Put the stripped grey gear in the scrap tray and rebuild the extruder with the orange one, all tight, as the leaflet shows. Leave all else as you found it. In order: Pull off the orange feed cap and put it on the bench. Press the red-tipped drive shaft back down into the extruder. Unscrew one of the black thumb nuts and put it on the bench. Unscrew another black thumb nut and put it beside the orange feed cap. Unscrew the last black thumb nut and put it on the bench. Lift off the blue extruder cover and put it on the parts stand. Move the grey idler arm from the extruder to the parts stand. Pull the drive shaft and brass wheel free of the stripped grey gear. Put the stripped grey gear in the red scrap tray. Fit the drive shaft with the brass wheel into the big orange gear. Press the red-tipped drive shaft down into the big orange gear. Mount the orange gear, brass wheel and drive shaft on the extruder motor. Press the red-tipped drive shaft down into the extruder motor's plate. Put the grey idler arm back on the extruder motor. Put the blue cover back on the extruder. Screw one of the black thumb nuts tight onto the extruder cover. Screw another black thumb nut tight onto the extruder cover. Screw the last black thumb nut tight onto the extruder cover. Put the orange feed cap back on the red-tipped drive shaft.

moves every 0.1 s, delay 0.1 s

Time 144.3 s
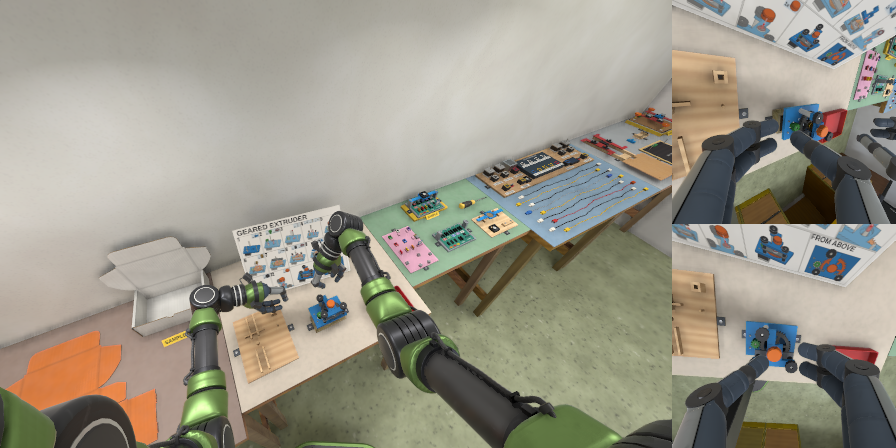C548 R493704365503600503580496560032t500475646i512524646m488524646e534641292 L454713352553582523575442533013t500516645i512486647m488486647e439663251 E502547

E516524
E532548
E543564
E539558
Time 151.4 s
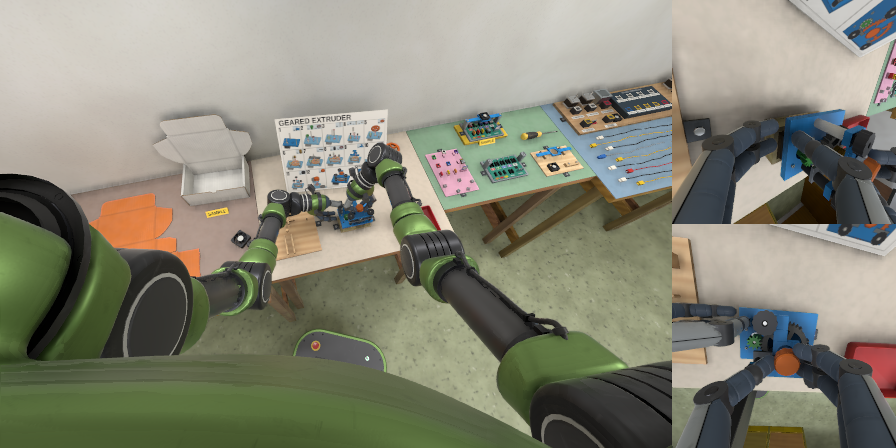C564 R519713366504600501592496540018t500484644i512518646m488519646e545633289 L499729368557581513579442519014t500517645i512486647m488486647e449652282 E513563

Rt500529484i500475488m500473487 Lt500496500
Rt500523489i500479491m500477490
Rt500521490i500481492m500479491
hold
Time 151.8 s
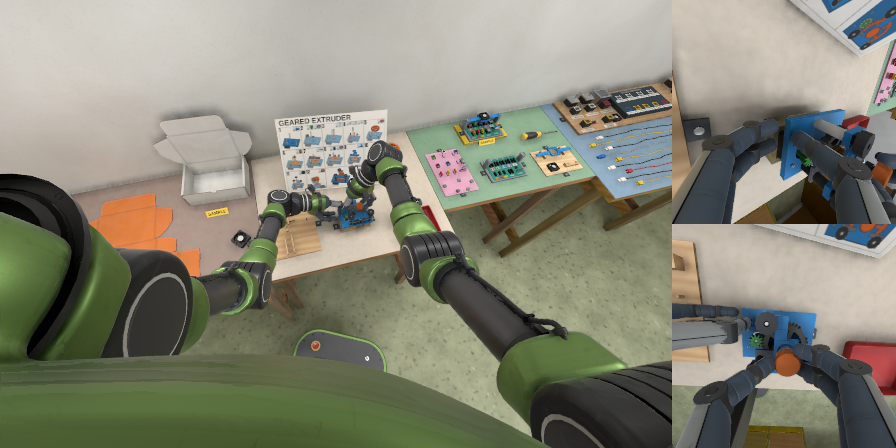C564 R519711366503600502592496540018t500484644i512518646m488519646e545633290 L499729369557581514579442519014t500517646i512486647m488486647e449652282 E513563

hold
Lt500496499
R501497499 L502505498
R501493499
R501492499 Lt500496499
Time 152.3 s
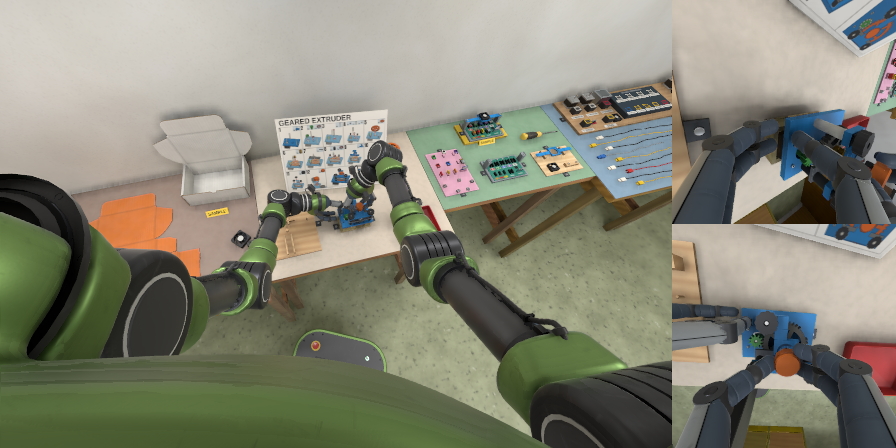C564 R519711366503600502592496540018t500483644i512518646m488519646e545633289 L499729369557581514579442519014t500516645i512486647m488486647e449652283 E513563

hold
hold
hold
Lt500496500
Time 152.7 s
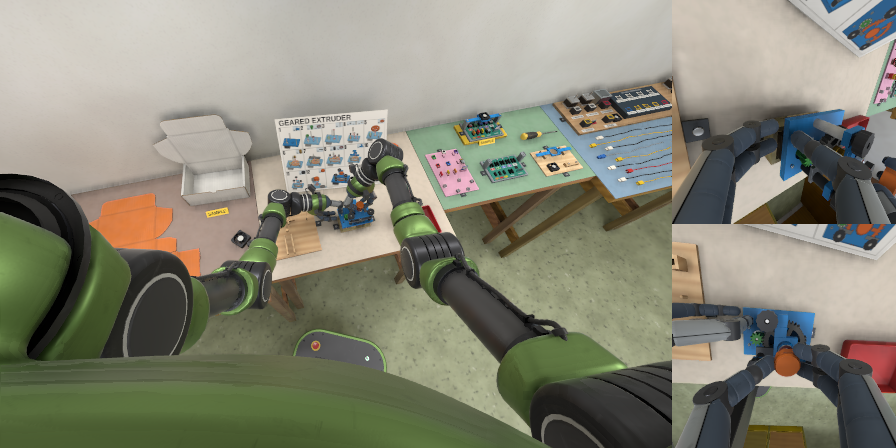C564 R519709366503600501592496540018t500483644i512518646m488519646e545633289 L499729369557581514579442519014t500516646i512486647m488486647e449652283 E513563

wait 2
R510498491500502500500t500517494i500485494m500483493 L501491498
R521497482500505501500t500513496i500488496m500486495 L501478498
R536497469500511501500t500510497i500490496m500488495 L501464498501501502500t500496499
R544496460500517501500t500509497i500492497m500490496 L501458498502504503500t500501500
